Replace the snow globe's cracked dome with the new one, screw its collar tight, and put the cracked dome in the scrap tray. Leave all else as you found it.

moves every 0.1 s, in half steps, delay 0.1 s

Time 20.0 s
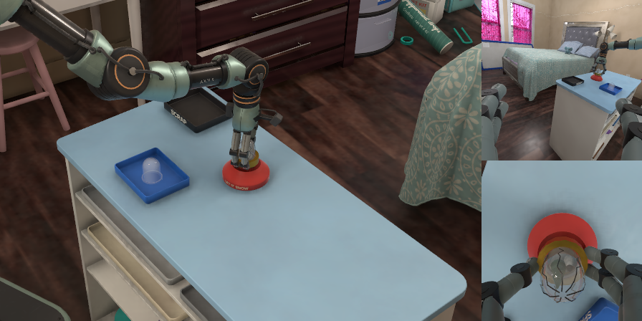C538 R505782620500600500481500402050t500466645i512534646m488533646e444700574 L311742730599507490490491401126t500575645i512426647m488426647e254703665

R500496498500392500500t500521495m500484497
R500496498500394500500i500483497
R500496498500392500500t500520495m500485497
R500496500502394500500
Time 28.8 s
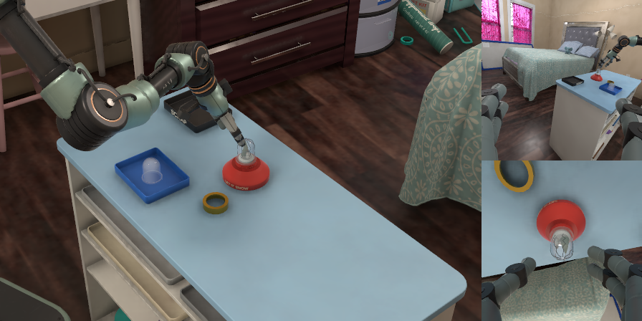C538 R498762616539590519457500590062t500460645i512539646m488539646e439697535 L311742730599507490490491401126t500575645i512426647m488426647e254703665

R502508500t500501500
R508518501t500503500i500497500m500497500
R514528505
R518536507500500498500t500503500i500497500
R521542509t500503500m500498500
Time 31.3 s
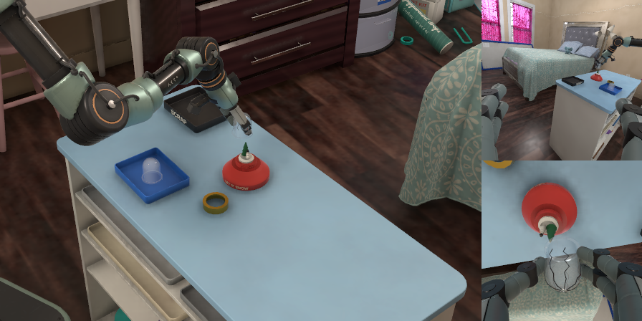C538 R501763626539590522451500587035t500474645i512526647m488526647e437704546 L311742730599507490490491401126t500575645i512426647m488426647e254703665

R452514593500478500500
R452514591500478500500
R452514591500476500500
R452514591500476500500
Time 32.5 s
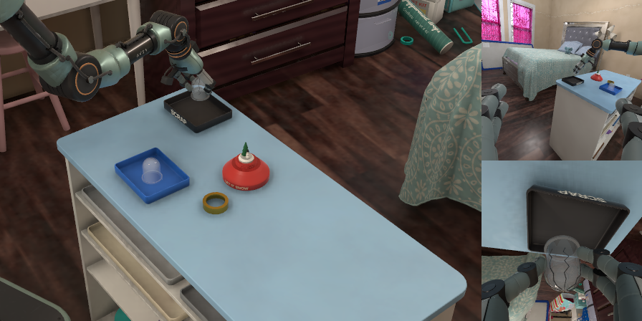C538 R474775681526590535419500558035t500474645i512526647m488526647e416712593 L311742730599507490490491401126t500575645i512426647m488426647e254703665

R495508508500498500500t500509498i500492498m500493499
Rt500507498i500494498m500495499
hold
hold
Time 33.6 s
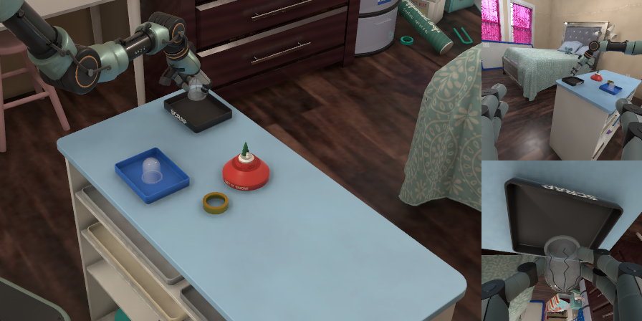C538 R472778684525590536418500557035t500474645i512525646m488526647e416711597 L311742730599507490490491401126t500575645i512426647m488426647e254703665

R502516494
R501530492
R502540494502502500500
R502542494
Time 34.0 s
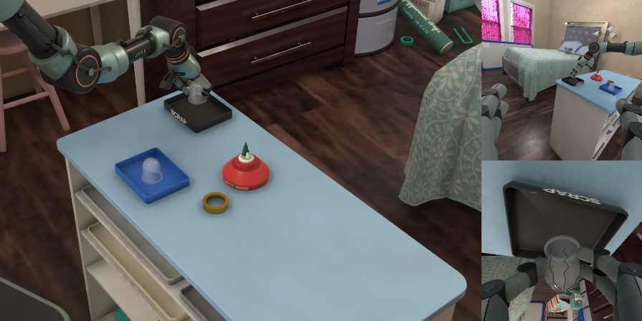C538 R472781684525590536418500557035t500474645i512525646m488526647e416710597 L311742730599507490490491401126t500575645i512426647m488426647e254703665

R500538496t500506499i500495499m500496499
R500524498t500502500i500498500m500499500
R500512498t500499500i500501500m500501500
Rt500498500i500502500m500502500
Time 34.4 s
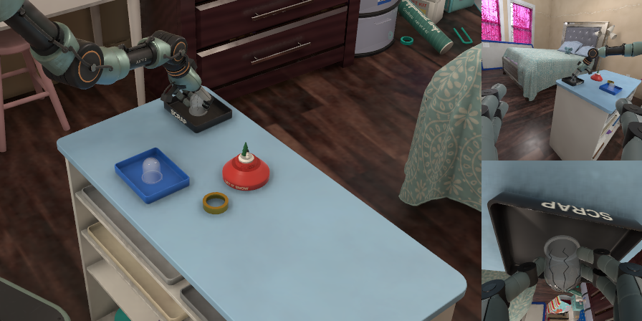C538 R473789683525590536418500557036t500473646i512526646m488526647e417709599 L311742730599507490490491401126t500575645i512426647m488426647e254703665

Rt500497500i500504500m500503500
Rt500496500i500505500m500504500
Rt500492500i500508500m500508500
hold
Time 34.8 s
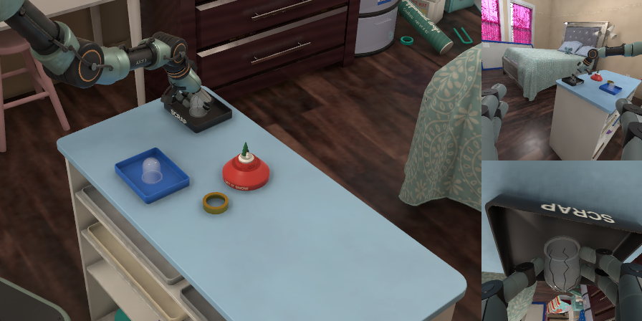C538 R473790683525590536418500557042t500470646i512529646m488529647e417709600 L311742730599507490490491401126t500575645i512426647m488426647e254703665

Ri500505500
Rt500497500
hold
R498494496t500499500
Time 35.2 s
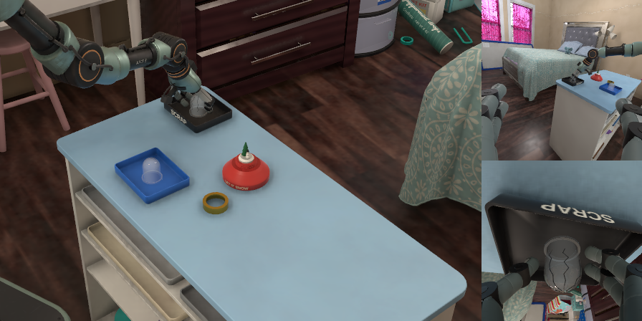C538 R473790683525590536418500557055t500463646i512536646m488536647e417709600 L311742730599507490490491401126t500575645i512426647m488426647e254703665

R497484492
R493466486
R489450481m500501500
R482438469500502500500
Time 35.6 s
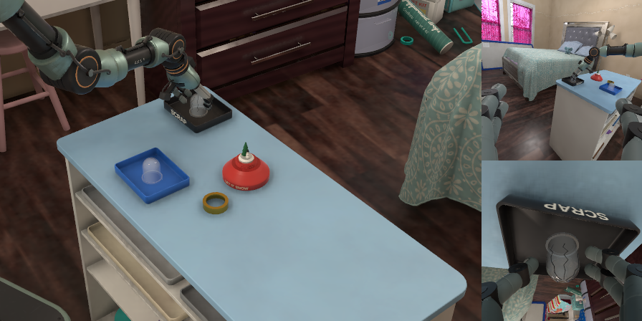C538 R472785682525590536418500557056t500463646i512536646m488536647e416711597 L311742730599507490490491401126t500575645i512426647m488426647e254703665

R477436453t500499500i500501500
R471448434498506502500m500501500
R468468418498508502500i500502500m500501500
R466488406500510502500t500499500i500501500
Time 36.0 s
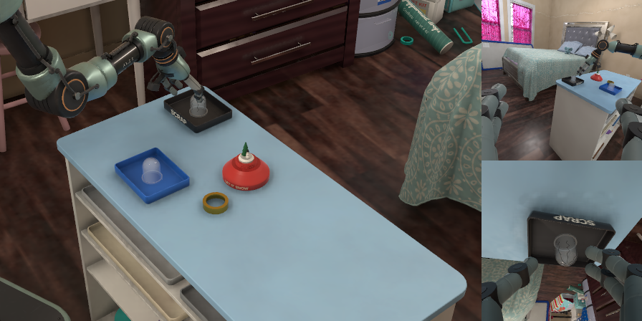C538 R466774671526590535420500560057t500462646i512536646m488536647e411717584 L311742730599507490490491401126t500575645i512426647m488426647e254703665

R461498396500510500500t500499500i500501500m500501500
R463502394498512500500i500501500m500501500
R461502392498512502500t500499500m500502500
R461502390498512502500t500499500i500501500
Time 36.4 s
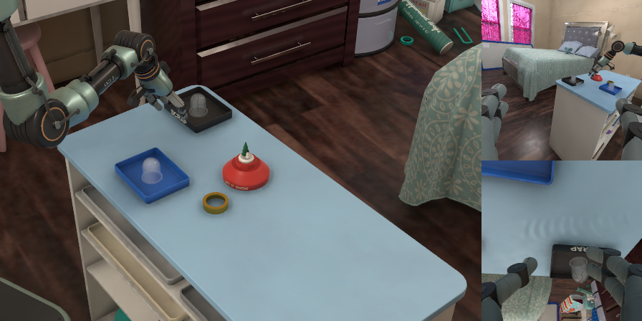C538 R458773650528590532425500566059t500462646i512537646m488537647e405721564 L311742730599507490490491401126t500575645i512426647m488426647e254703665

R461502394500512500500t500498500i500502500
R461502394500512500500
R463502396498512502500t500499500i500501500
R465502402498510502500
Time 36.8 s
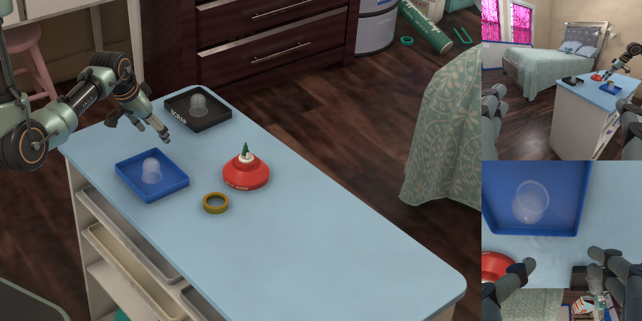C538 R449773625531591529432500573062t500460645i512539646m488539647e400716535 L311742730599507490490491401126t500575645i512426647m488426647e254703665

R468502414500508500500
R478502439500506500500
R485500459
R495500480500502500500
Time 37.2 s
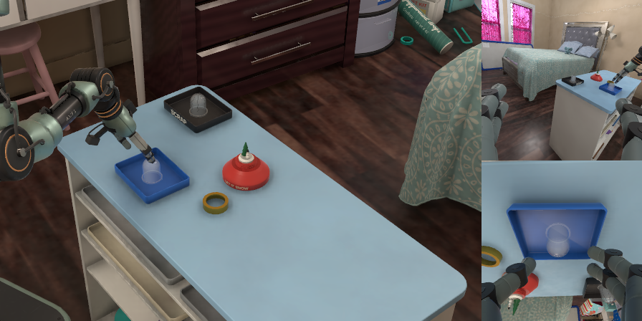C538 R444774611532591527435500576062t500460645i512539646m488539647e399709522 L311742730599507490490491401126t500575645i512426647m488426647e254703665

R497500492500502500500
hold
hold
hold
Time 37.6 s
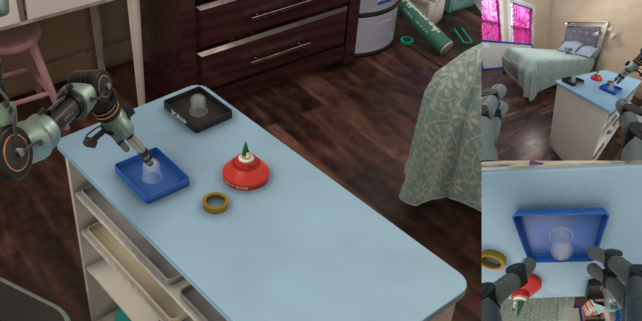C538 R444774611532591527436500577062t500460645i512539646m488539647e399708521 L311742730599507490490491401126t500575645i512426647m488426647e254703665

R500500498t500501500i500499500
R504508500
R506516504t500503500i500497500m500497500
R511528507t500504500
R515538509t500503500i500497500m500497500
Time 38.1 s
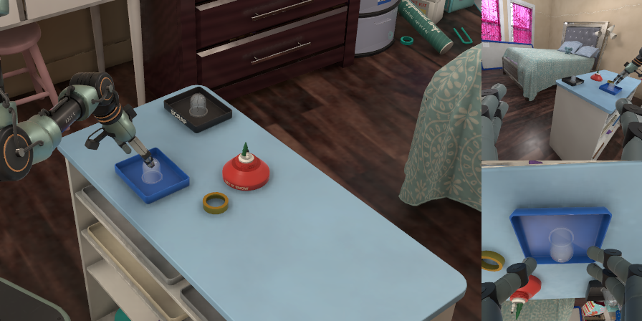C538 R445776611532591527436500577059t500462646i512537646m488538647e399709522 L311742730599507490490491401126t500575645i512426647m488426647e254703665

R517544509t500503500i500497500m500497500
R517546511t500503500i500497500m500497500
R515538509t500511500i500489500m500489500
R511530507t500512500i500488500m500488500
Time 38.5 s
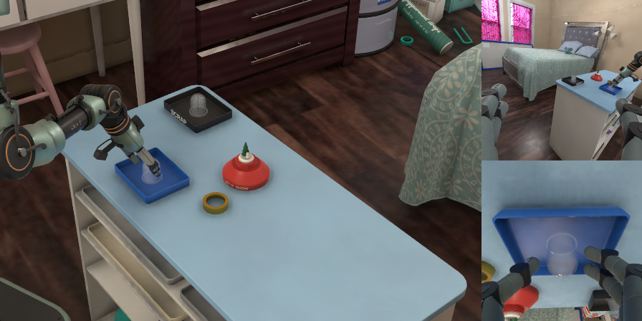C538 R448786614532591527436500577052t500465646i512534646m488534647e398712527 L311742730599507490490491401126t500575645i512426647m488426647e254703665

R506520504t500503500i500498500m500498500
R504512502t500506498i500495499m500495499
Rt500510497i500494498m500492498
Rt500511497i500492498
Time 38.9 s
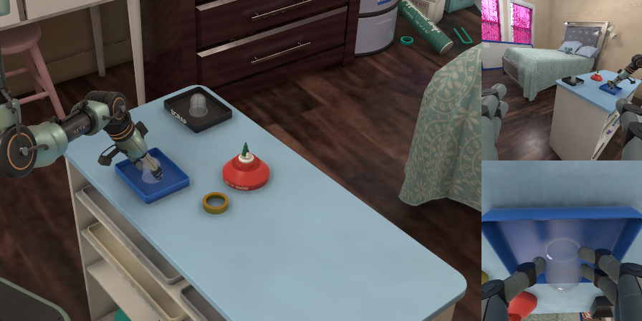C538 R450790615532591527436500577037t500473645i512527646m488527647e398714531 L311742730599507490490491401126t500575645i512426647m488426647e254703665

Rt500510497i500492498m500491498
hold
R500496498
R500486498t500506499i500495500m500494499
R502472498
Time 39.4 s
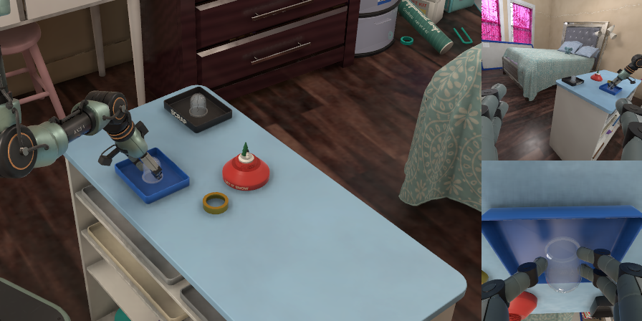C538 R450789615532591527436500577035t500474645i512526646m488526646e398714531 L311742730599507490490491401126t500575645i512426647m488426647e254703665

R510454499i500495499
R522438501500502502500t500507498
R544430503498504502500
R566432504500506500500
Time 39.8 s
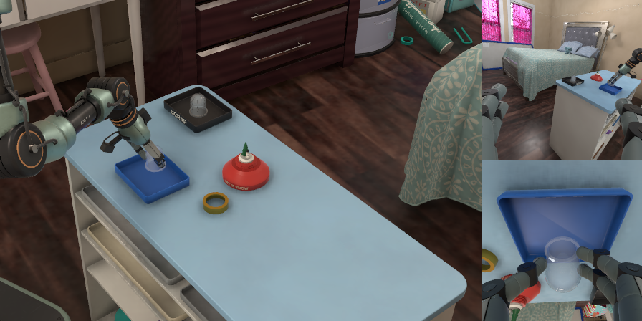C538 R453779615532591526436500577035t500474645i512525646m488526647e403711528 L311742730599507490490491401126t500575645i512426647m488426647e254703665

R587440506500510500500
R599450505500516500500
R605460507500520500500
R609466507500522500500
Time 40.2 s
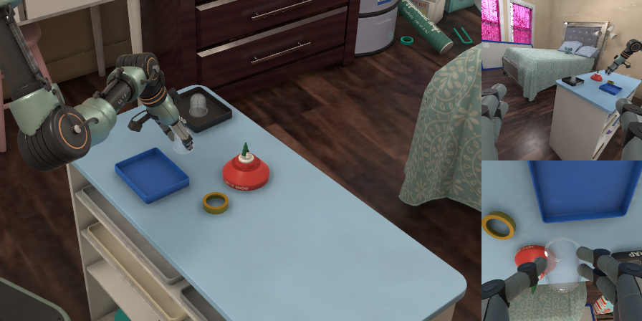C538 R471768617534591523444500583035t500474645i512526646m488526647e423705528 L311742730599507490490491401126t500575645i512426647m488426647e254703665

R607474507500520500500
R603482507500516498500
R593492506500510498500
R578498505500506500500
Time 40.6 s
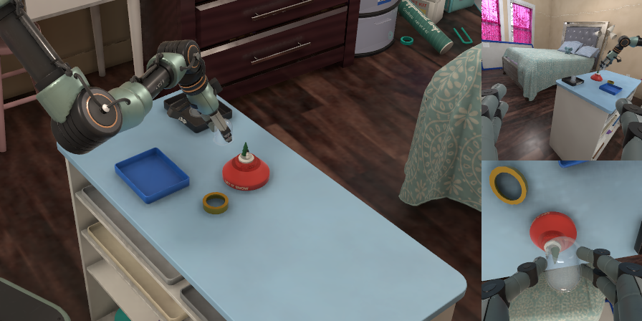C538 R494763619536591519455500589035t500474645i512526646m488526647e436700536 L311742730599507490490491401126t500575645i512426647m488426647e254703665

R556500502500504500500t500509497i500494498m500492498
R536498502t500508498i500495499m500493498
R516498499t500507498m500494498
hold
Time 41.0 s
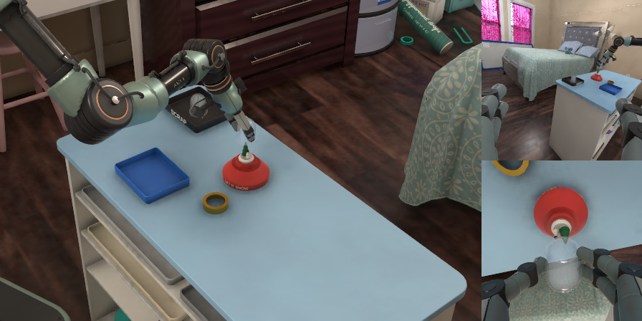C538 R505764619536591518457500590035t500474645i512526646m488526647e440700543 L311742730599507490490491401126t500575645i512426647m488426647e254703665

R500498498m500494499
hold
hold
R498506498
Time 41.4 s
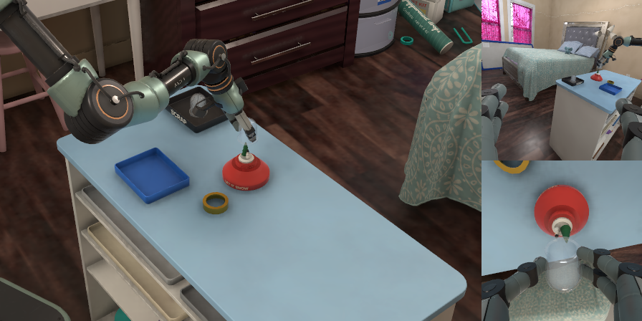C538 R505764619537591518457500590035t500474645i512526646m488527647e440700543 L311742730599507490490491401126t500575645i512426647m488426647e254703665

R498516498
R496528498
R498538498
R498542498
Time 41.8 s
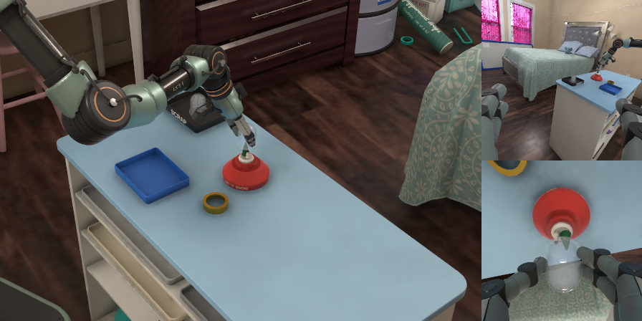C538 R505768619537591518457500590035t500474645i512526646m488527647e439702544 L311742730599507490490491401126t500575645i512426647m488426647e254703665

R498542498
R498534498
R498524498t500505499i500496499m500495499
R498514500t500502500i500499500m500498500
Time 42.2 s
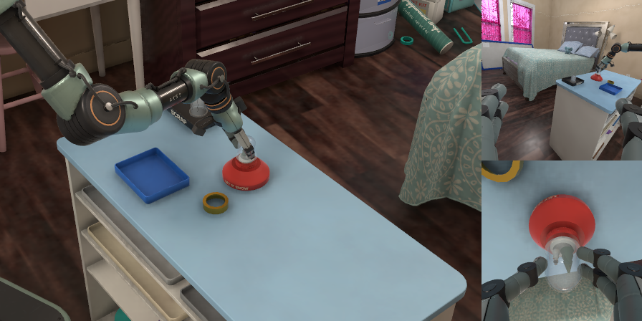C538 R505776619537591517457500590035t500474645i512526646m488527647e435705547 L311742730599507490490491401126t500575645i512426647m488426647e254703665

R500506498t500499500i500501500m500501500
Rt500498500i500502500m500502500
R500500498t500497500i500504500m500504500
R500500498t500496500i500505500m500504500
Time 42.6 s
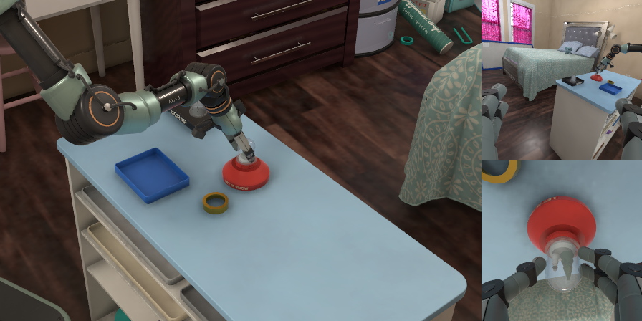C538 R504778619537591518457500590039t500472645i512527646m488528647e435706548 L311742730599507490490491401126t500575645i512426647m488426647e254703665

Rt500491500i500508500m500507500
hold
hold
hold
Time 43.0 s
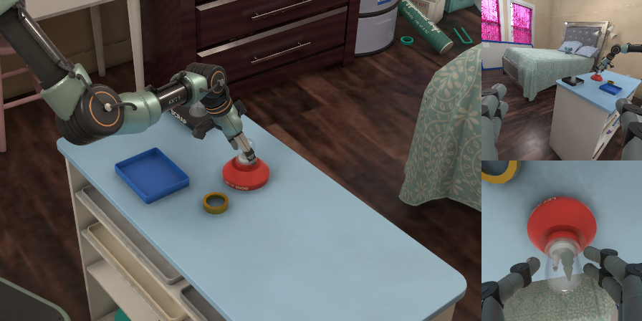C538 R505778619537591518457500590055t500463645i512535646m488535647e435706548 L311742730599507490490491401126t500575645i512426647m488426647e254703665

R498498500
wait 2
R498498498
hold
R498496498
R498492498
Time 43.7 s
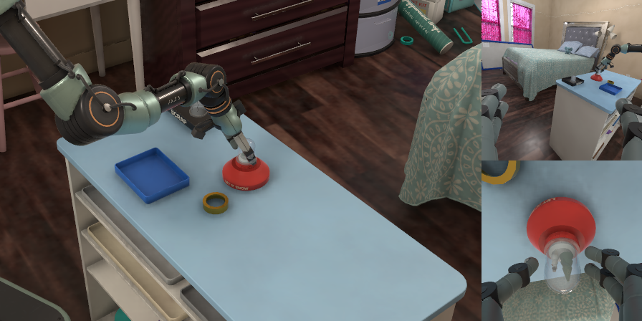C538 R504778619537591518457500590055t500463645i512535646m488535647e434706548 L311742730599507490490491401126t500575645i512426647m488426647e254703665

R494482496
R489468493
R483454489t500498500i500502500m500502500
R479444483498496500500
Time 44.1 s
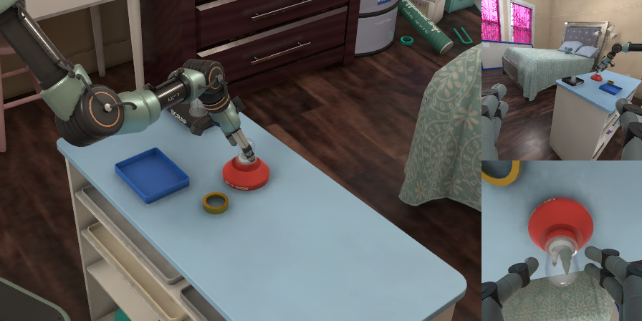C538 R503775619537591518457500590055t500463645i512535646m488535647e435705546 L311742730599507490490491401126t500575645i512426647m488426647e254703665

R476448478496490504500t500497500i500503500m500504500
R478466473493482509500i500503500m500503500
R480486467491476511500t500497500i500504500m500504500
R484500465489470513500
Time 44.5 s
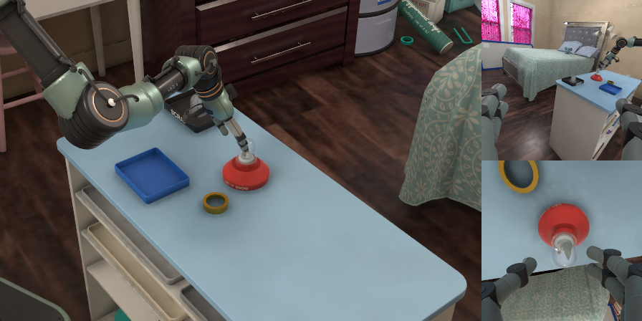C538 R499765615533593517451502587061t500461645i512538646m488538647e440698537 L311742730599507490490491401126t500575645i512426647m488426647e254703665

R485510461487468513500t500496500i500504500m500503500
R485514461485466513500
R483514463485466513500t500496500i500504500m500504500
R483512463485466515500m500503500
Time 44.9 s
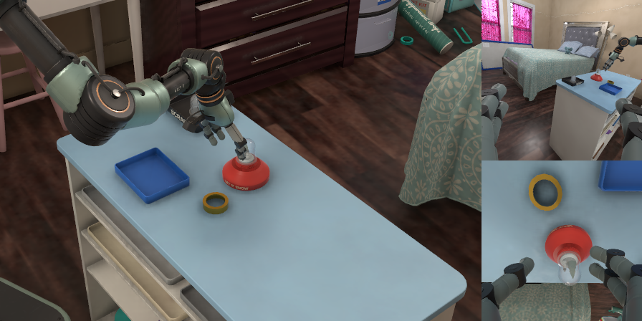C538 R495767607521597515432504573068t500457645i512542646m488541647e443692532 L311742730599507490490491401126t500575645i512426647m488426647e254703665

R483512461485466515500t500497500i500503500m500504500
R485512463485468513500
R485512463487468513500t500498500i500502500
R486512467489470513500
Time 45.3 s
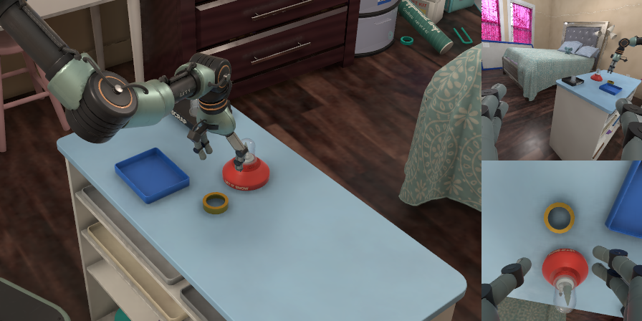C538 R491770599507600506414503552075t500454645i512545646m488545647e444690531 L311742730599507490490491401126t500575645i512426647m488426647e254703665

R488508473489478509500
R491506483492484507500
R495502488496490504500
R498500494
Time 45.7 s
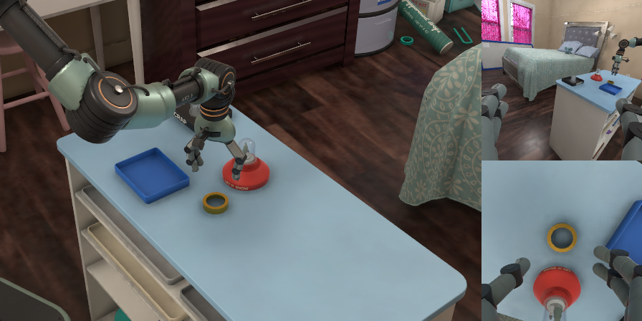C538 R489772594500600501407500538076t500453645i512546646m488546647e444690531 L311742730599507490490491401126t500575645i512426647m488426647e254703665

hold
hold
R498508498
R498520498t500503500i500497500m500497500
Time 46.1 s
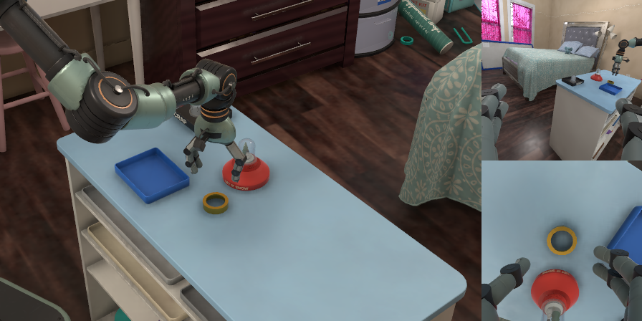C538 R489773593500600500407500537076t500453645i512546646m488546647e444690532 L311742730599507490490491401126t500575645i512426647m488426647e254703665

R498536498t500505500i500496500
R500548496t500502500i500497500
R498560496t500506500i500495500m500495500
R498564498t500504500m500496500
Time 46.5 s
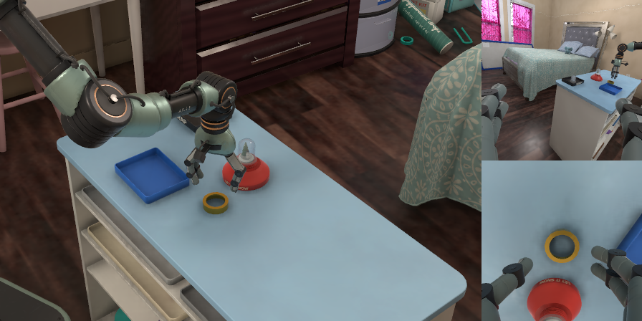C538 R489781593500600500407499537070t500456645i512543646m488543647e441695535 L311742730599507490490491401126t500575645i512426647m488426647e254703665

R498556500500500498500t500511500i500488500m500489500
R498544500t500503500i500497500m500497500
R498526498t500510499i500492499m500492499
R500514498t500501500i500499500m500495500
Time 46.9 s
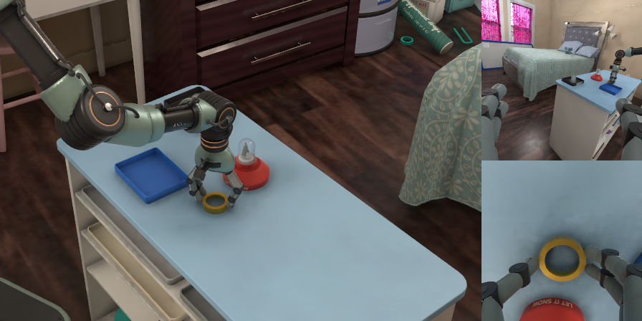C538 R489793593500600500407500537055t500463645i512536647m488536647e436702541 L311742730599507490490491401126t500575645i512426647m488426647e254703665

Rt500508499i500493499m500493499
R500502498t500516497i500487498m500487498
Rt500523494i500482497m500483497
hold
R500498498t500521494m500483496
R500488498500498500500t500520495i500484497m500484497
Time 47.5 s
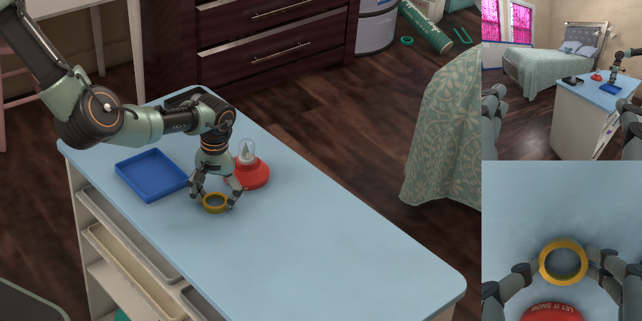C538 R489794593500600500407500537050t500466645i512534646m488534647e436703542 L311742730599507490490491401126t500575645i512426647m488426647e254703665

R500474498500492500500t500519495m500485497
R500454500500486500500t500518495i500485497
R500438504500480500500m500486497
R507430512500474500500
